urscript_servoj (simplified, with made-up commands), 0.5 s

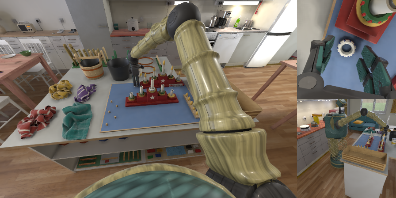R joints 122 11 19 72 -26 -55 -65, 923 -198 54, 0 0 -100, -99 13 0, 58. Torso joints 559. Base. Head -20 43. Camera 128 -29 593, 69 -25 -68, -34 -94 0
servoj([2.1332, 0.1852, 0.3281, 1.2538, -0.4571, -0.9678, -1.1405])
rq_move(123)
set_torso([0.559])
set_base([0.000, 0.000, 0.0000])
set_head([-0.3508, 0.7504])

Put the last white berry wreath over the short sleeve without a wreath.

servoj([2.1105, 0.1820, 0.3228, 1.2573, -0.4613, -0.9382, -1.1366])
set_base([0.000, 0.000, -0.0002])
